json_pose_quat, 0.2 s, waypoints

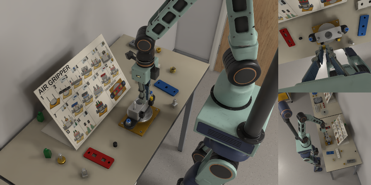R 327 119 182, -1 -1 -100, 0 -100 1, 12. Base. Camera -53 844 1054, 34 -61 -72, -87 -50 1
{"arm": {"position": [0.327, 0.119, 0.182], "rotation": [0.007, 1.000, 0.000, -0.003], "gripper": 0.012}, "base": [0.000, 0.000, 0.000]}

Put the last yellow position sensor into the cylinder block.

{"arm": {"position": [0.323, 0.129, 0.156], "rotation": [0.002, 1.000, 0.000, -0.002], "gripper": 0.007}}
